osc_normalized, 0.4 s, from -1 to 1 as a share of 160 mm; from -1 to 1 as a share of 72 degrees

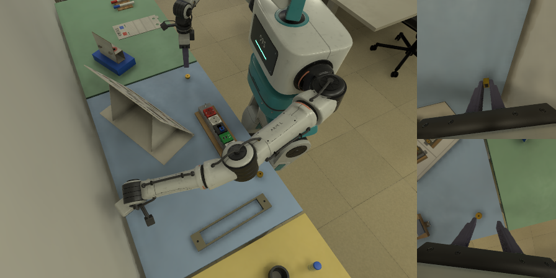R 346 -358 91, 0 0 -100, -19 -98 0, 59. L 657 278 31, 14 -26 -96, 88 48 0, 17. Base. Camera 490 630 947, -14 -51 -85, -97 25 1

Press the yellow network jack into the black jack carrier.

[0.000, 0.000, 0.000, 0.000, 0.000, 0.000, 0.08, -0.057, -0.038, 0.171, 0.000, 0.000, -0.003, 1.00, 0.000, 0.000, 0.000]
